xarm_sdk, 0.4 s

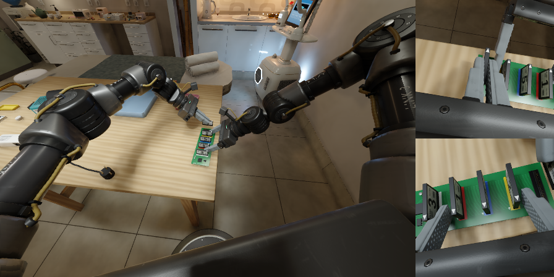R 493 -106 882, 29 68 -67, 92 -39 0, 92. L 574 -107 924, -28 -71 -65, -93 37 -1, 5. Base. Camera 122 -16 1335, 64 -14 -76, -21 -98 0
right.set_servo_cartesian([493.4, -106.5, 881.6, 179.9, -47.8, 67.1])
right.set_gripper_position(708)
left.set_servo_cartesian([574.2, -107.5, 924.2, -179.2, -49.6, -112.6])
left.set_gripper_position(38)
base.move(0.0, 0.0, 0.0)

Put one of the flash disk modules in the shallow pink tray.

right.set_servo_cartesian([494.2, -108.8, 866.8, 180.0, -45.9, 67.0])
left.set_servo_cartesian([621.6, -101.3, 936.6, -174.6, -47.5, -101.7])
left.set_gripper_position(0)
